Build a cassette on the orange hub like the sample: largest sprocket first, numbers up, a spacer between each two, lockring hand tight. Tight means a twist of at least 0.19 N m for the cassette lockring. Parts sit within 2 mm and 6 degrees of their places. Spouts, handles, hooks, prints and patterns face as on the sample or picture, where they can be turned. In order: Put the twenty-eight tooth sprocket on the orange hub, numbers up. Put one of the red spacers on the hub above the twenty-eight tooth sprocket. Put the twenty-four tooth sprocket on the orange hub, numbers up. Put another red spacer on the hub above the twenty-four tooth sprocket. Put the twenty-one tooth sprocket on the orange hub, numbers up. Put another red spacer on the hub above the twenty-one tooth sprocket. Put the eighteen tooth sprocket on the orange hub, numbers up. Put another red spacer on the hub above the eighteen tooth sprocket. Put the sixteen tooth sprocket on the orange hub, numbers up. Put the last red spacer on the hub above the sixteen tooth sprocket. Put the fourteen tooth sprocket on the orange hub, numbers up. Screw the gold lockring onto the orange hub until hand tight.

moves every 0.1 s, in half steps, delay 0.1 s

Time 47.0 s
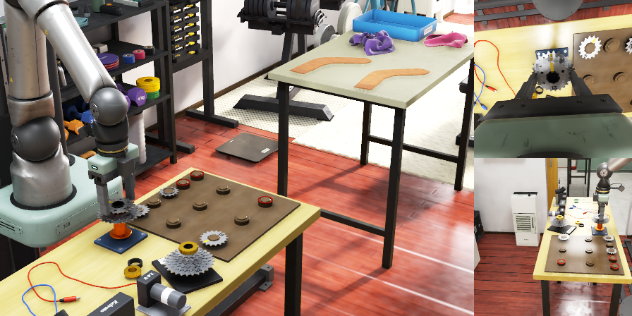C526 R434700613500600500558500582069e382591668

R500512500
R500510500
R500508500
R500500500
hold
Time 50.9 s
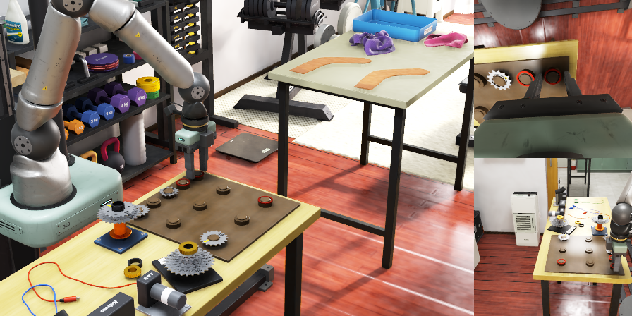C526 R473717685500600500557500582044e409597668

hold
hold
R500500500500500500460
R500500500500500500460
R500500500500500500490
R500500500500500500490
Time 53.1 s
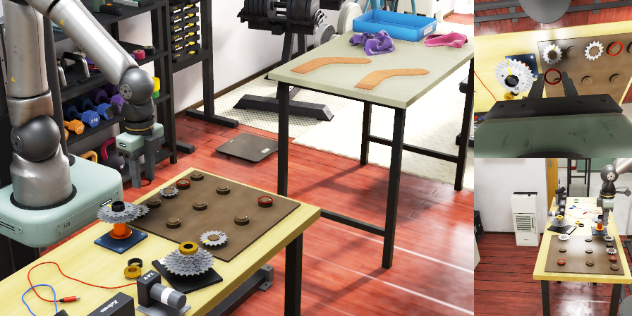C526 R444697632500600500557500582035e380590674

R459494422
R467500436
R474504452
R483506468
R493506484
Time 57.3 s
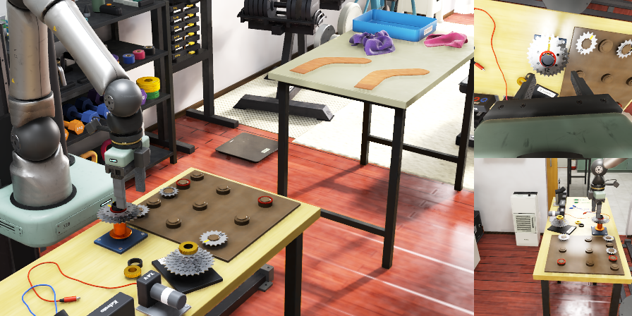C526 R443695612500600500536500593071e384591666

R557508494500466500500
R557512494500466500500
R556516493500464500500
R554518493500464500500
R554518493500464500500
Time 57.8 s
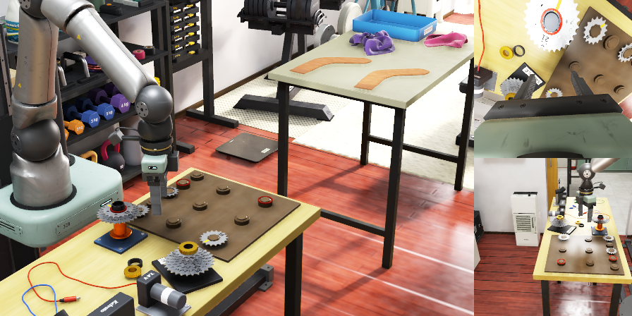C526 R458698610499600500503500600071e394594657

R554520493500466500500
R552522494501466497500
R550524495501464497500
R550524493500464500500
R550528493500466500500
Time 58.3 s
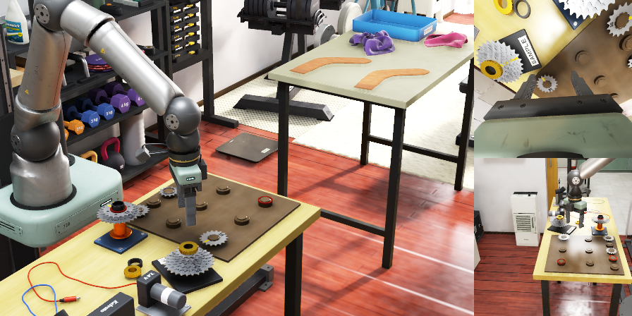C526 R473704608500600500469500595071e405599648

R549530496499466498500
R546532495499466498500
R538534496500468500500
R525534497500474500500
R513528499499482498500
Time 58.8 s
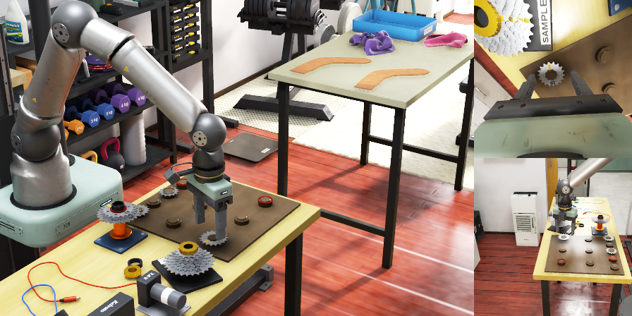C526 R484713607499600501441499581071e415606640

R504524498
R500518500500498500500
hold
hold
R500500500
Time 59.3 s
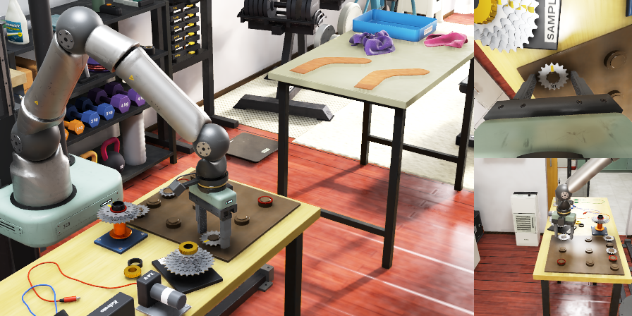C526 R485718607500600500436500577071e417608638

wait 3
R500500500500500500460
R500500500500500500460
R500500500500500500460
R500500500500500500490
R500494500500502500490
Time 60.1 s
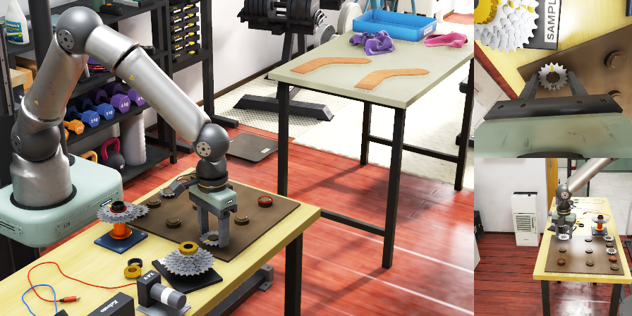C526 R485718607500600500436500577059e417608638

R500486500500504500490
R494476501500510500500
R486466502500520500500
R475462503500530500500
R465464505500534500500
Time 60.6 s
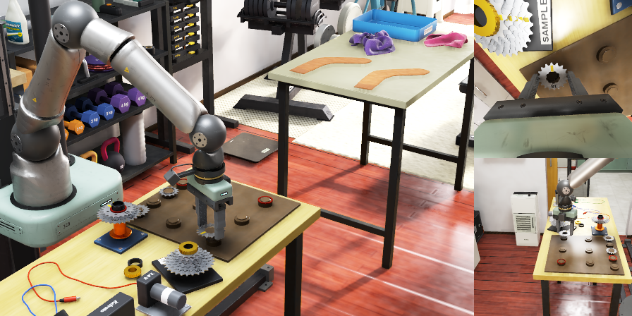C526 R483712607500600500446500584059e415606640

R459466505500534500500
R454470505500534500500
R451474504501534502500
R450478505501534502500
R448480506500534500500
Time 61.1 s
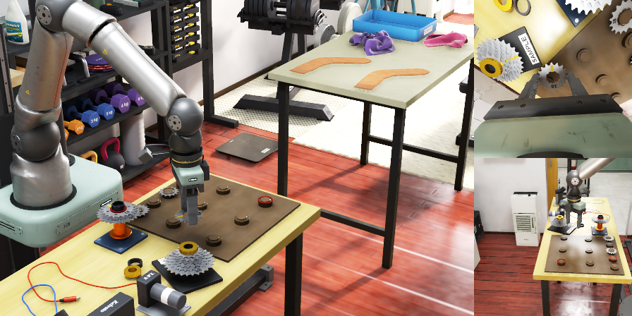C526 R471703608500600500476500597059e406599648

R448482506500534500500
R449482508500534500500
R448484506501536502500
R446486507501536502500
R446488507500534500500
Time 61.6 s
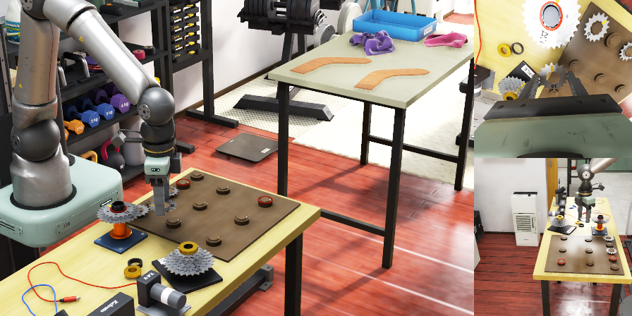C526 R457699610500600500509500600059e396594656

R446488507500534500500
R448490506501534502500
R448492506501534502500
R448494506500532500500
R451496504500530500500
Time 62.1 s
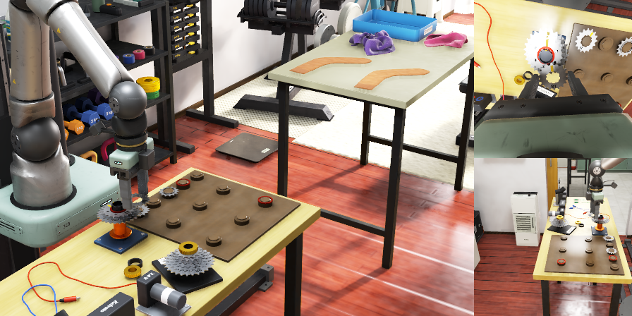C526 R442696612500600500541500591059e386591664

R460500505500526500500
R471504504500518500500
R483506501500512500500
R492506501501508502500
R496502502
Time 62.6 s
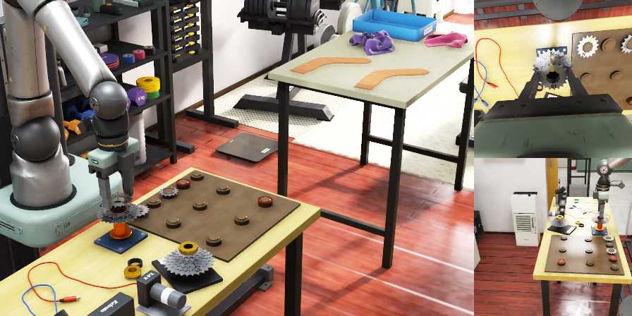C526 R434697613500600500557500582059e381590669

hold
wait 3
R500502500
R500506500
R500508500
R500508500
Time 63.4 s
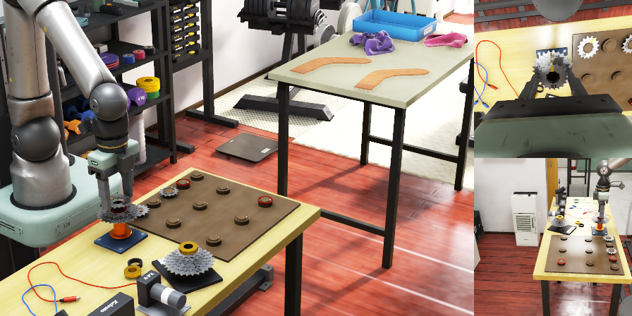C526 R433698613500600500558500582059e381590669

R500508500
R500508500
R500508500
R500508500
R500508500
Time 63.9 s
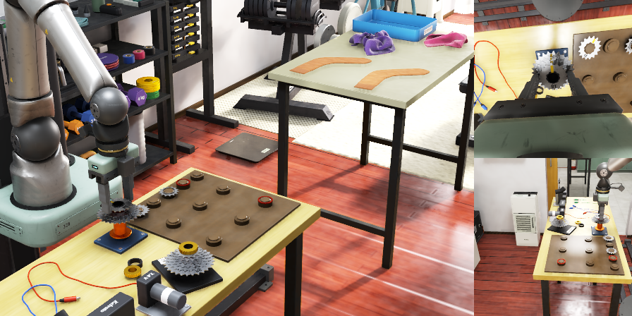C526 R433700613500600500558500582059e382591668

R500508500
R500508500
R500508500
R500508500
hold
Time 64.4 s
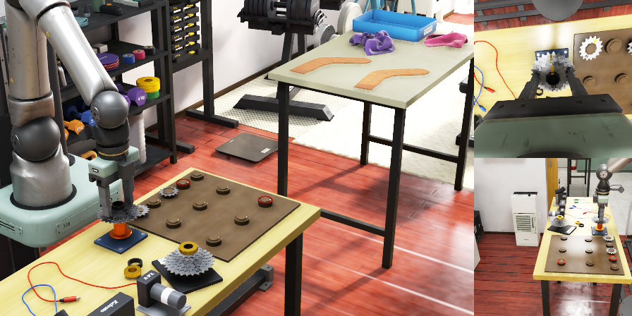C526 R433702613500600500558500582059e383591667

R500500500
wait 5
R500500500500500500510
R500500500500500500509
hold
hold
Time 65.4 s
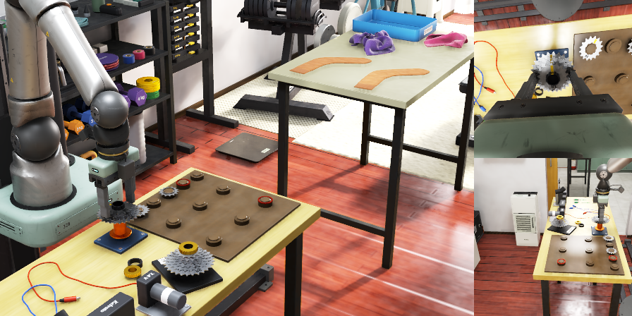C526 R433702613500600500558500582068e383591667

R500496500
R500482500
R508468503
R528460514
R554462524500500500476
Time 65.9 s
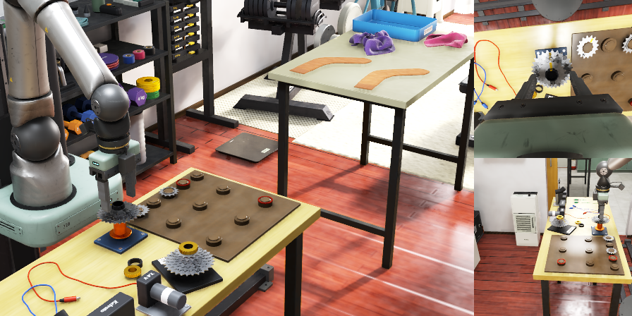C526 R435697614500600500558500581068e382590668

R576478534
R587496538
R592506540
R593510542499498498500
R593514542
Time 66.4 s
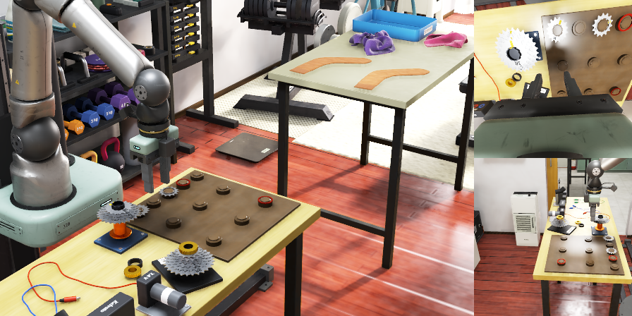C526 R457694623499600500558500582044e388591665

R592518540
R592520540
R590522541
R590524541
R590528539
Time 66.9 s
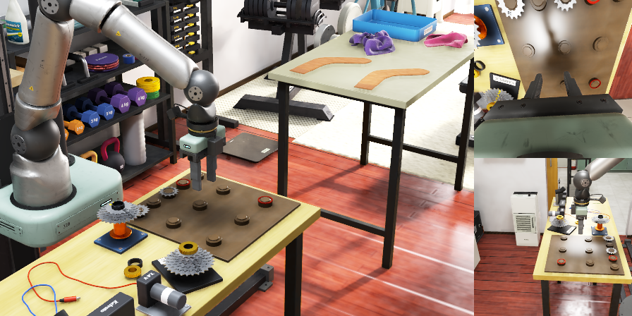C526 R482699634500600500557500582044e405596658

R590530539
R588530540
R585534539
R576536534
R564536526
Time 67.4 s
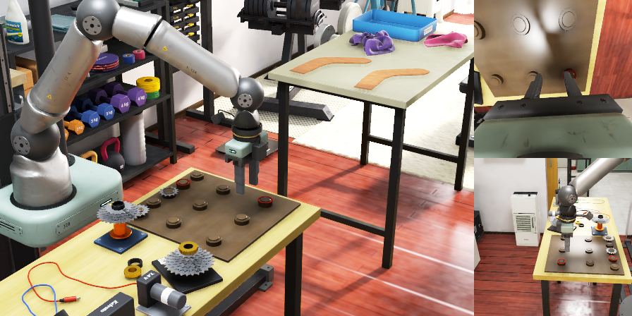C526 R507707645500600500557500582044e425606655

R546530519
R527524512
R513518505
hold
R500502500
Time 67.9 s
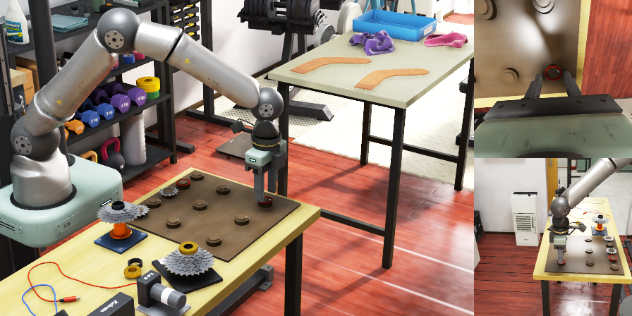C526 R516714649500600500557500582044e436614655

hold
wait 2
R499506503
R497514503
R499516503
R500512500
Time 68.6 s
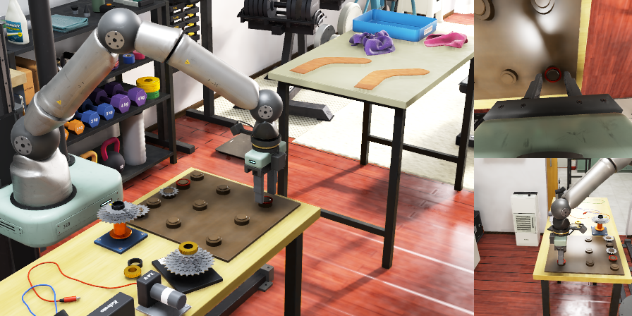C526 R515716649500600500557500582044e436614655

hold
hold
R500500500500500500460
R500500500500500500460
R500500500500500500465
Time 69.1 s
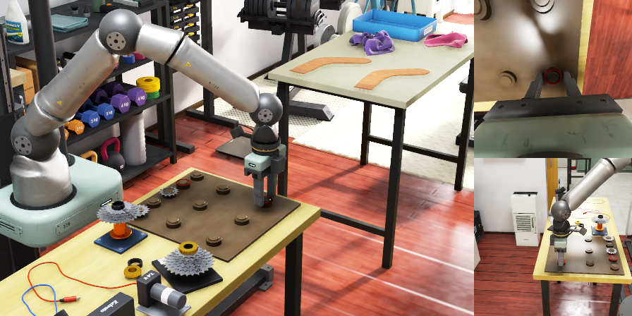C526 R515717649500600500557500582035e436615655

hold
R500498500
R497486499
R489470496
R464452483
R439452472
R421456465
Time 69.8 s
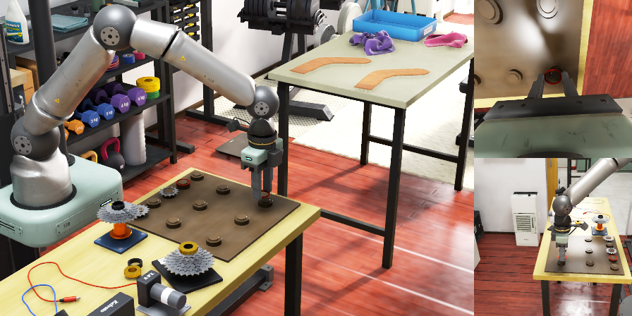C526 R512712648500600500557500582035e432611656

R410464461
R406470457
R404474457
R403476456
R403480456
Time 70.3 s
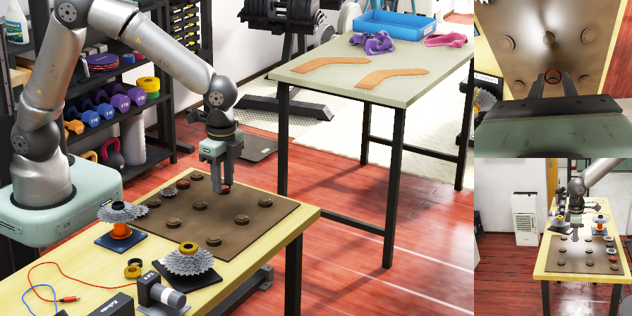C526 R488702637501600500557500582035e411599657

R402482456
R402484458
R403486456
R403488456
R404490457
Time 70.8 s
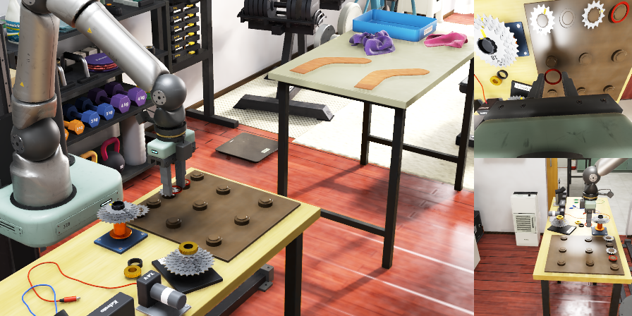C526 R461697625501600500557500582035e392592663

R407492458
R417496462
R432500471
R454506481
R475506487
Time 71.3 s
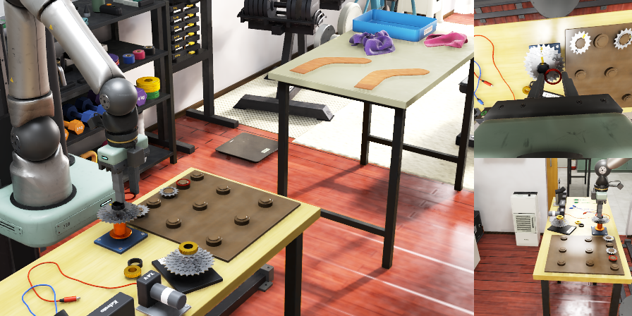C526 R437696615501600500557500582035e382590669

R488504492
hold
hold
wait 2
R500502500
R500506500
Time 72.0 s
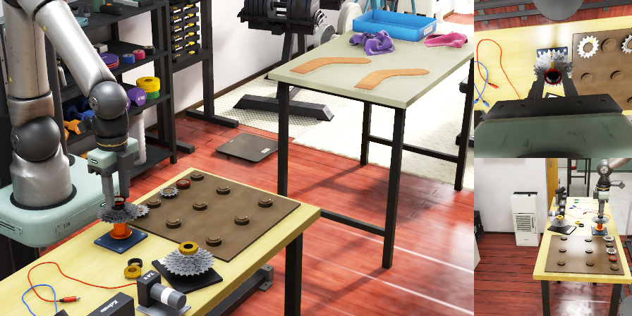C526 R434697613500600500557500582035e381590669

R500508500
R500508500
R500508500
R500510500
R500510500
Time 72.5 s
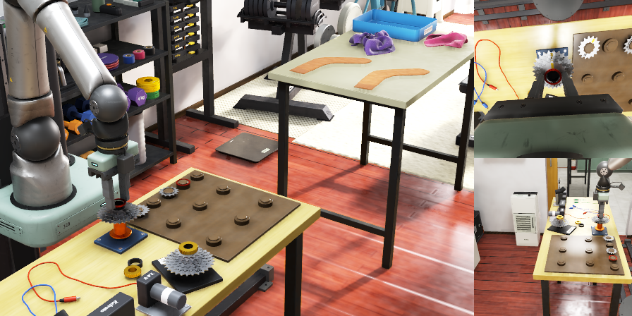C526 R433699613500600500557500582035e382590668

R500510500
R500510500
R500510500
R500500500
hold
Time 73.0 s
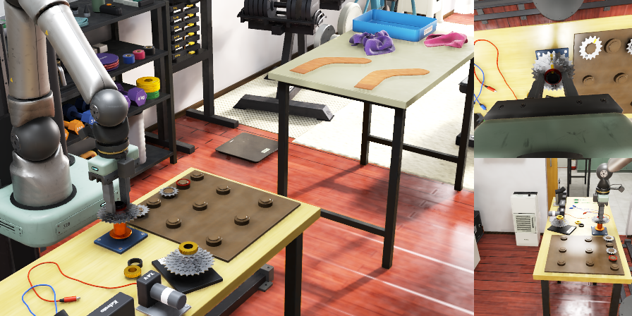C526 R434701613500600500557500582035e383591667

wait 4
R500500500500500500510
R500500500500500500509
R500500500500500500519
R500492500
R500480500
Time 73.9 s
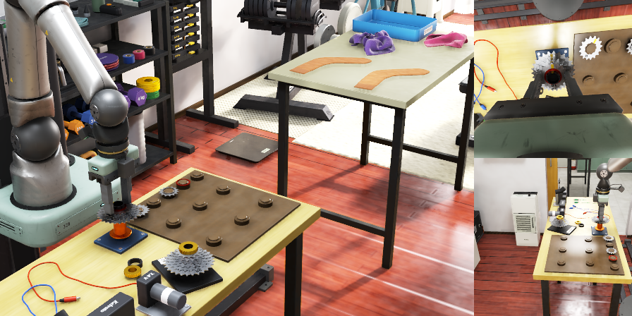C526 R434701613500600500557500582059e383591667

R501472506500508500500
R506468517500520500500
R510476533500528500500
R512492545500532500500
R512508552500534500500
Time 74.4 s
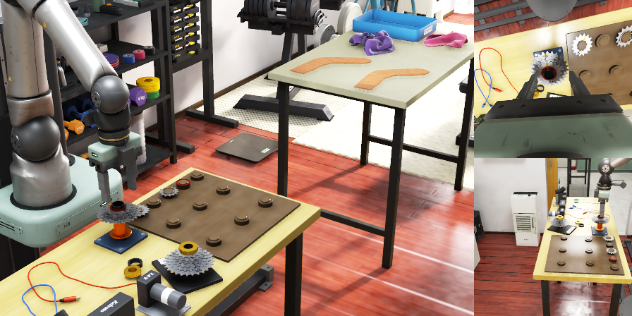C526 R435694617500600500567500574064e379590672

R515518553500534500500
R513526549502534499500
R512534545502534499500
R510538542500534500500
R509542535500534500500
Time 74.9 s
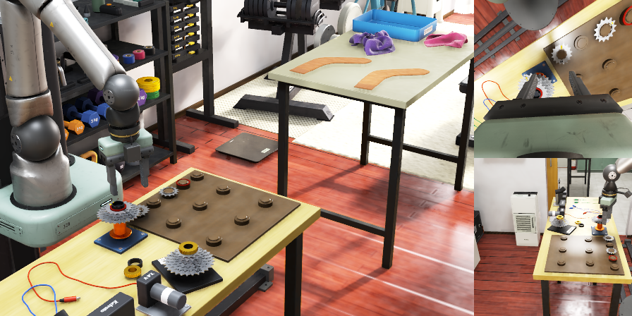C526 R438700630500600500588500548064e378590675

R507546530500532500500
R505550522500532500500
R504546514500528500500
R501538508502524499500
R502530504502516499500
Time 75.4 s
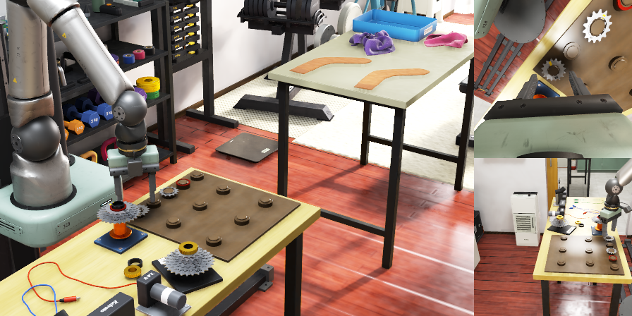C526 R440712638500600500598500520064e384590670

R501526502500506500500
R500516500
R500506500
hold
hold
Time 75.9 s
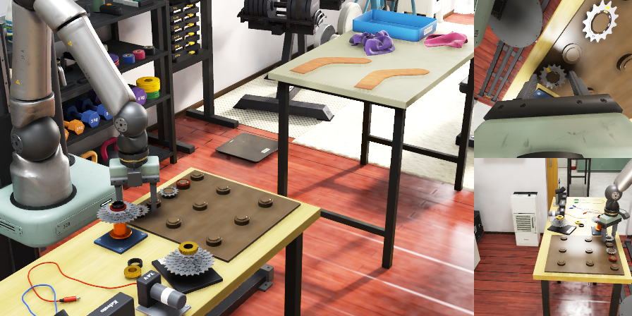C526 R440718638500600500599500513064e388591667

hold
R500500500500500500460
R500500500500500500460
R500500500500500500460
R500500500500500500490
R500496500500500500490
R500486500500498500490
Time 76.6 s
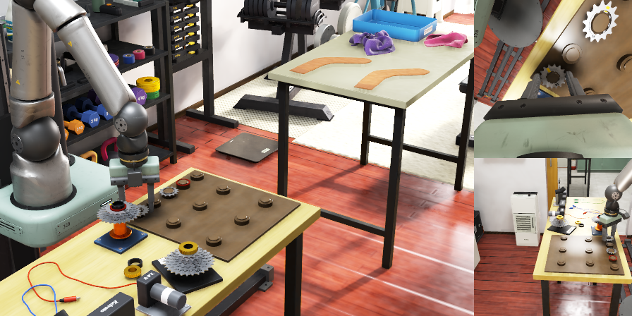C526 R440718638500600500599500513052e388591667

R499470498500494500500
R498446490500486500500
R495428478500478500500
R489424461500472500500
R485428443500470500500
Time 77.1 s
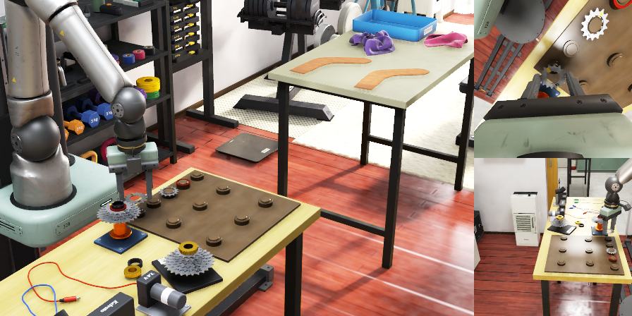C526 R440707636500600500597500523052e381590673

R482442429500470500500
R480462421501472502500
R482488429501476502500
R486508445498482501500
R492516467497488499500
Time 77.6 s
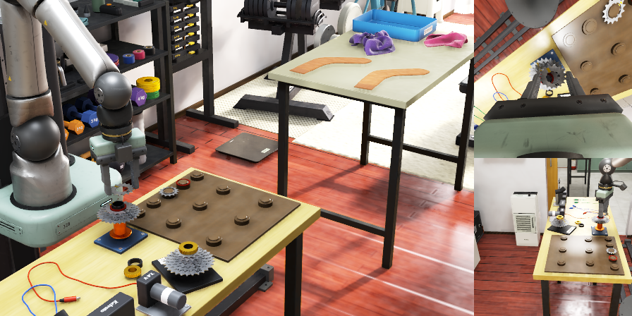C526 R435694618500600501588500548052e379590672

R496518486500492500500
R498512496
hold
hold
hold
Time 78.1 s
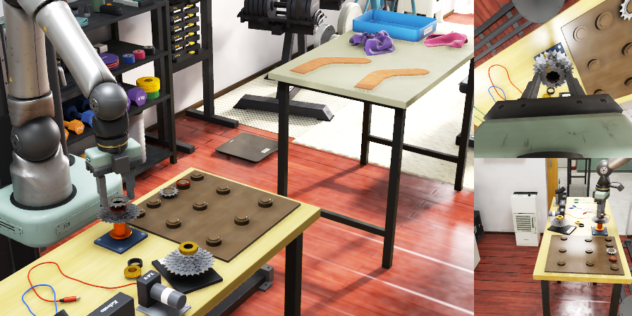C526 R433697613500600500584500554052e381590669

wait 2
R500502500
R500506500
R500508500
R500508500
R500506500
R501504502
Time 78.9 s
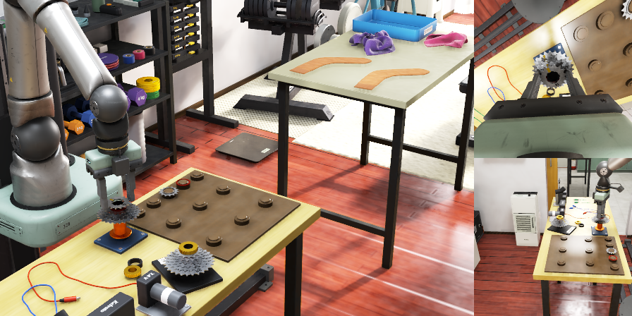C526 R433699613500600501584500554052e382590668

R501506502
R500510500
R500512500500498500500
R500510500
hold
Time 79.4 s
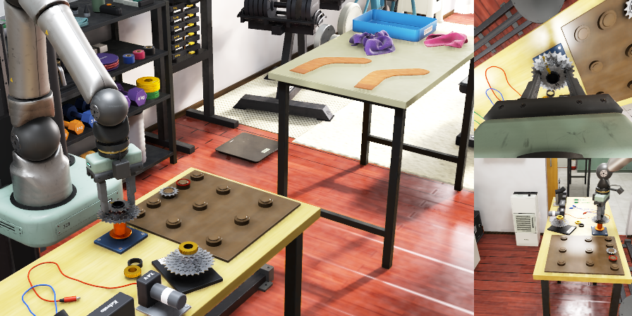C526 R434701613500600500584500554052e383591667

R500500500
hold
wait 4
R500500500500500500510
R500500500500500500509
hold
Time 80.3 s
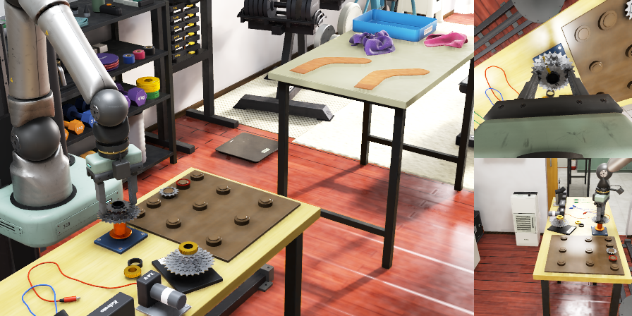C526 R434701613500600500584500554062e383591667

R500492500
R501478502500500500483
R511472519500504500500
R526474548500508500500
R536486571500510500500
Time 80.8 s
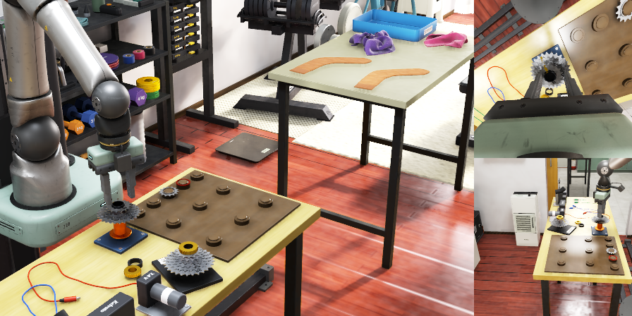C526 R435696616500600500585500552044e381590670

R544502583500512500500
R546514589500512500500
R547518591500512500500
R545522591500512500500
R545526590502512499500
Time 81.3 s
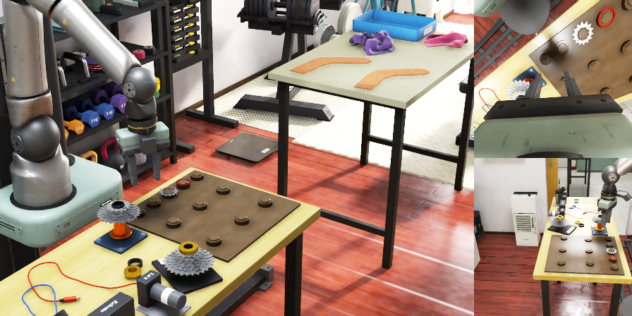C526 R447698640500600500590501543044e380590674

R546528587502512499500
R546532587500512500500
R544536583500512500500
R542540580501512497500
R535544568502512499500
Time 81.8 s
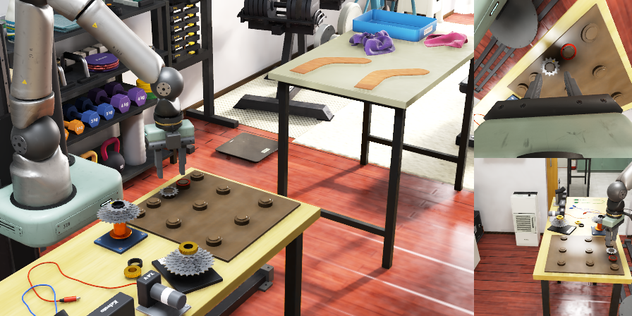C526 R460707663499600500595501532044e389591671

R526544552500510500500
R516538530
R506530513502502499500
R501520502
hold
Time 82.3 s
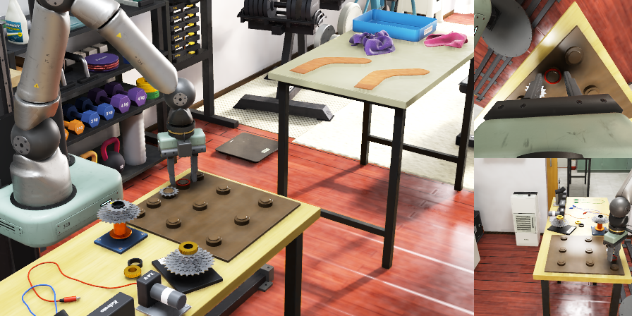C526 R465717673499600500597500526044e401594668

hold
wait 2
R499500498500500500460
R499500498500500500460
R500500500500500500460
hold
